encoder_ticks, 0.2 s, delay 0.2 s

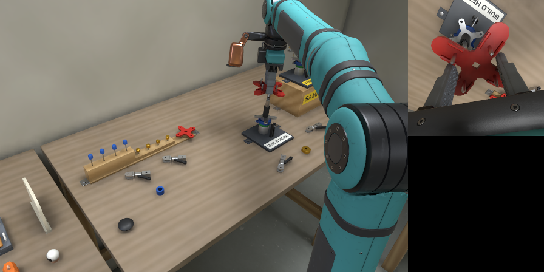R joints 37 0 90 0 89 -82, 539 -365 1046, 0 1 -100, -70 72 1, 52. Camera 0 378 1499, 60 -54 -59, -66 -76 2
2475,2053,3075,2052,3066,1117,52

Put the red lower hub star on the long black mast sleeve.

2485,2072,3067,2049,3051,1113,43
